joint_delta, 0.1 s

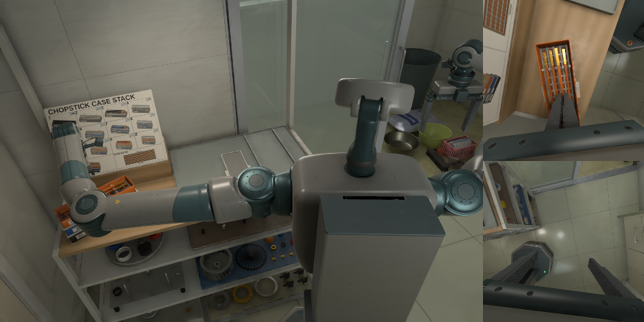R joints 133 65 -111 117 -67 98 -130, 469 -377 278, 0 0 -100, 0 -100 0, 128. L joints 107 103 -92 74 -98 103 -76, 278 858 136, 0 0 -100, -71 -70 0, 4. Torso joints 649. Base. Camera -570 186 951, 78 11 -61, 8 -99 -7

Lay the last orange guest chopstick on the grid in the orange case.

L500500500504501500504496 B500500500
